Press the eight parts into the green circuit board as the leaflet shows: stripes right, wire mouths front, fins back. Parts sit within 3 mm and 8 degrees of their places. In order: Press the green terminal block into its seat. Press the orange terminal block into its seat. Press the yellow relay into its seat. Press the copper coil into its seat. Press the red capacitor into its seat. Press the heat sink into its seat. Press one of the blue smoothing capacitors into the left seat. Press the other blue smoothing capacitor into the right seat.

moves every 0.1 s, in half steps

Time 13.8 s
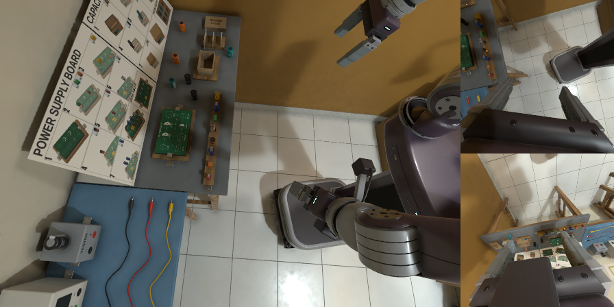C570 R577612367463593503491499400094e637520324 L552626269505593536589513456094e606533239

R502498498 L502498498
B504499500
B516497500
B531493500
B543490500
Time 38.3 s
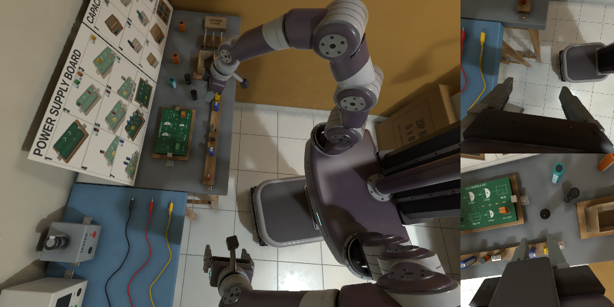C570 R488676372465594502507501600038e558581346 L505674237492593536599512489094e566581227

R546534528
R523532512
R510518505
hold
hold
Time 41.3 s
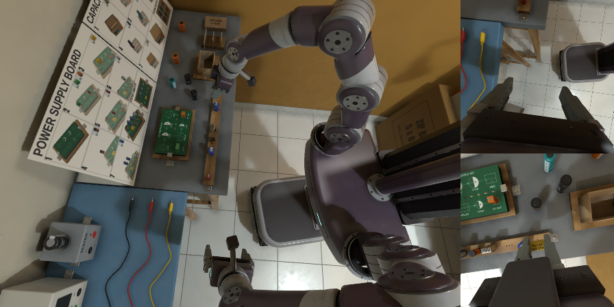C570 R492676372467594502507500600028e560580346 L505674237492593535599513489094e566581227

R444486424
R440498419500500502500
R442506417
R444510418
R444512420
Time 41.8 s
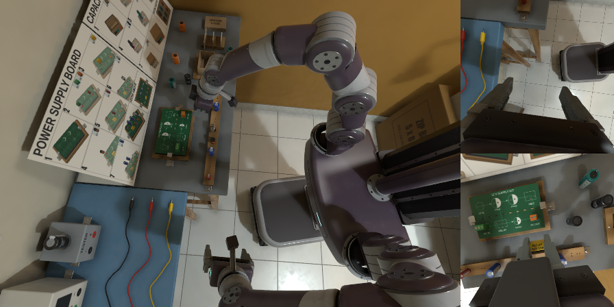C570 R476676351468595503507499600028e551583337 L504674237492593535599513489094e566581227

R444516420
R447518426
R457518439
R469518456
R482514471
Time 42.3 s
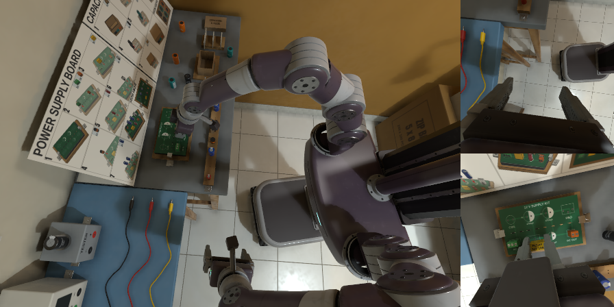C570 R463681334467595503507499600028e541591330 L504674237492593535599513489094e566581227

R491508485
R498502496
hold
hold
hold
R502500500
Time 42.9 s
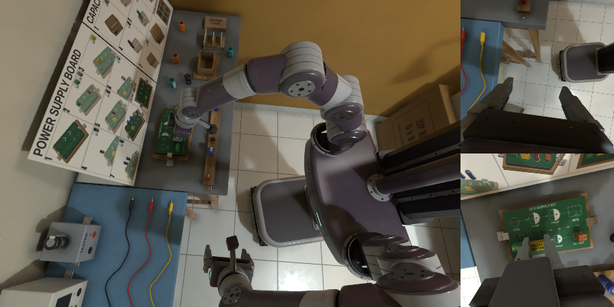C570 R461682332467594502507500600028e540592329 L505674237492593536599512489094e566581227

R502502500
R502504500
R502506500
R502508500
R502510500
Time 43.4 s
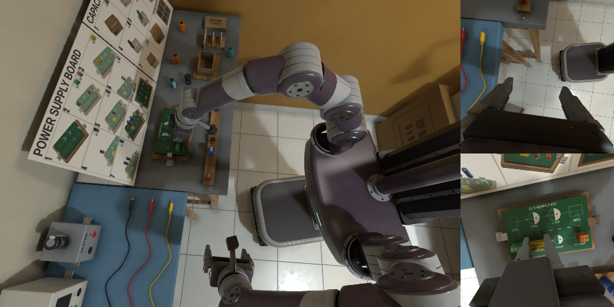C570 R461684332467594502507500600028e539593329 L504674237492593536599512489094e566581227

hold
hold
hold
R502510500
R502516500
R502522500
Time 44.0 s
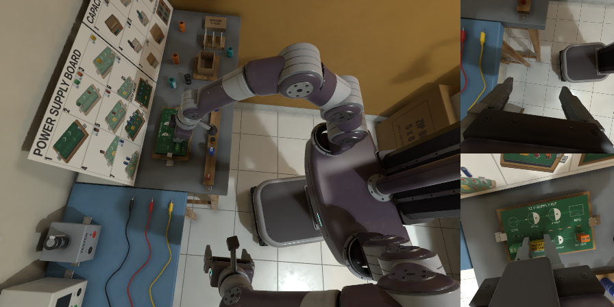C570 R461685332466594502507500600028e539593329 L505674237492593536599513489094e566581227

R502524500
R502524500
R502522500
R502514500
R502506500
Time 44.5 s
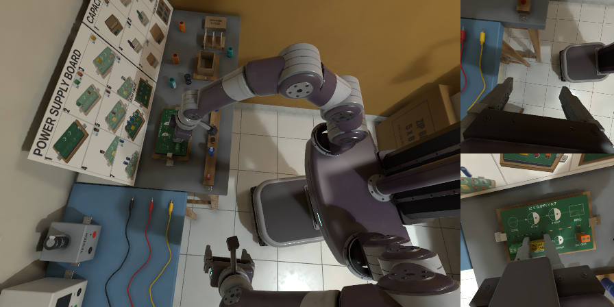C570 R461685332466594502507500600028e538593329 L505674237492593536599513489094e565581227

R502500500
R502494500
hold
hold
R502494500500500500510
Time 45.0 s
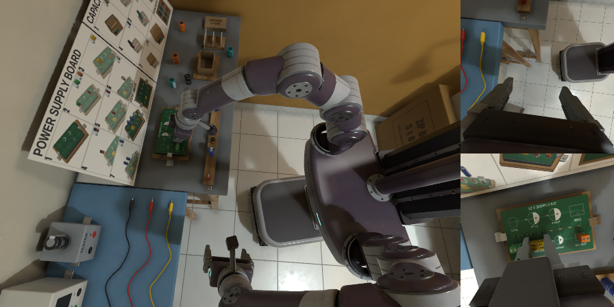C570 R461685332467594502507500600028e539593329 L504674237492593535599512489094e566581227

R502494500500500500507
hold
hold
hold
hold
R502478498
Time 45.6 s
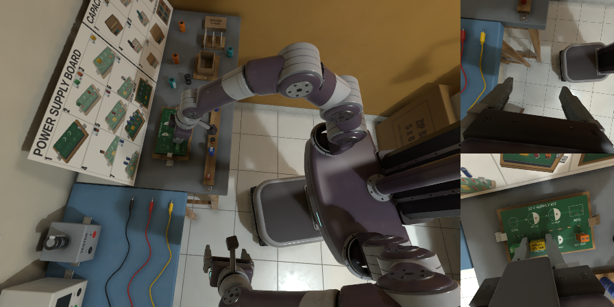C570 R461684332467594502507500600035e539593329 L504674237492593535599512489094e566581227

R506458498
R530448498
R558452496500500502500
R585476494
R601504494500500500492
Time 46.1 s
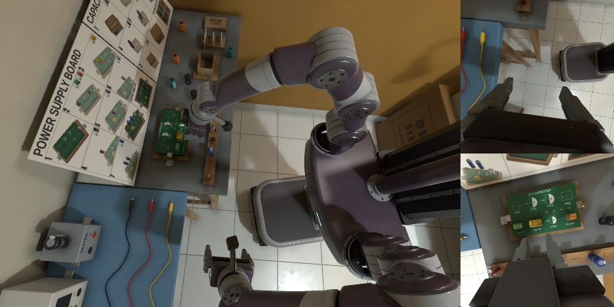C570 R475675331465594502507500600035e551583329 L505674237492593536599512489094e566581227

R597524493
R583532494e530478498 Le498504500
R556534496
R534530497
R516516499
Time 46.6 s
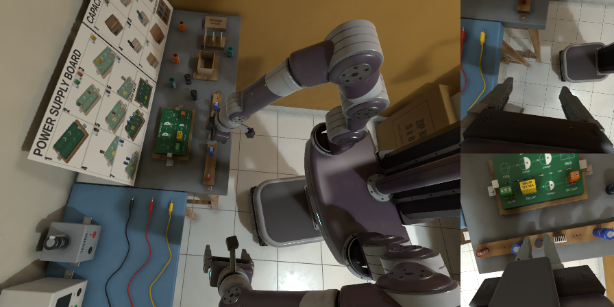C570 R491683330466594502507500600027e558578328 L504674237492593536599512489094e566581227

hold
hold
hold
R502506500
R502514500
R502520500
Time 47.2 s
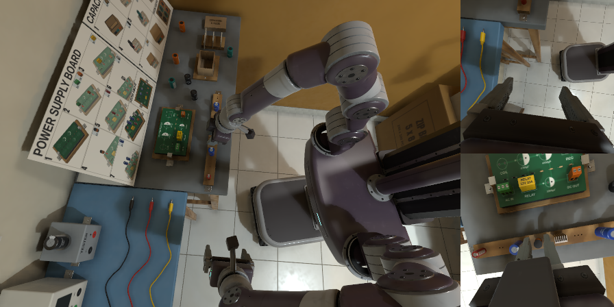C570 R491685330466594502507500600027e557579328 L504674237492593536599512489094e566581227

R502522500
R502518500
R502508500
hold
hold
R502498500500500500473
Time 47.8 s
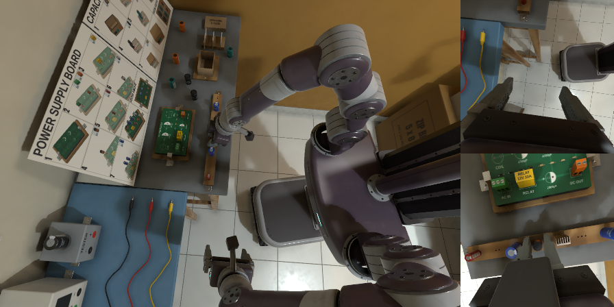C570 R491688330466594502507500600027e555581328 L505674237492593536599512489094e566581227

hold
hold
hold
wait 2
R500484498
R492470497
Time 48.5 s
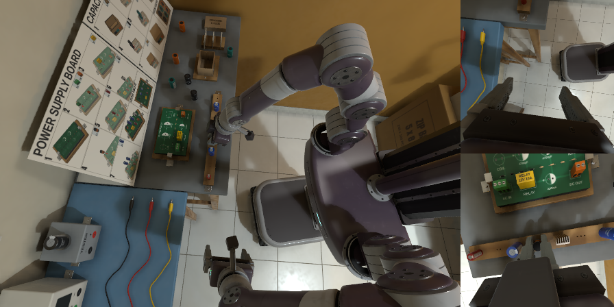C570 R490686330466594502507500600016e555580328 L504674237492593536599512489094e566581227

R464458493
R433454487
R411460483
R399468482
R393478480
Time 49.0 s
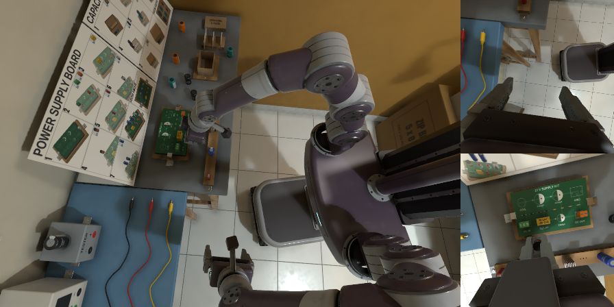C570 R469676326467594502507500600016e548584327 L504674237492593535599513489094e566581227

R393488480
R401504480
R415518484
R445528490
R474532496
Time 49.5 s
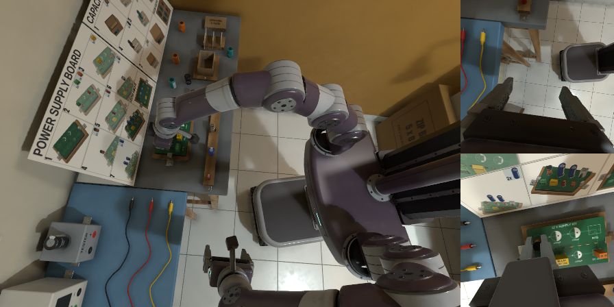C570 R448680322467594502507500600016e532599324 L504674237492593535599513489094e566581227

R492518499
R500506500
hold
hold
hold
R502500500
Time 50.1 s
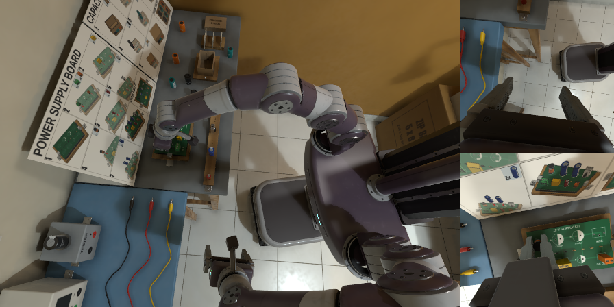C570 R447682322466594502507500600016e531601324 L504674237492593536599512489094e566581227

R502502500
R502504500
R502506500
R504508500
R504510500
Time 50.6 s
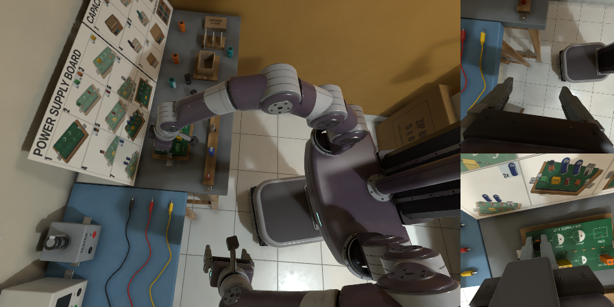C570 R447684322466594502507500600016e530602324 L505674237492593536599513489094e566581227

R502510500
hold
hold
R502510500
R502516500
R502520500
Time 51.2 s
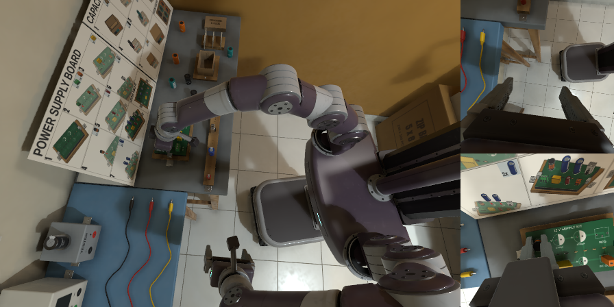C570 R447684322465594502507500600016e530602324 L505674237492593536599513489094e566581227

R502524500
R502526500
R502522500
R502512500
R502504500
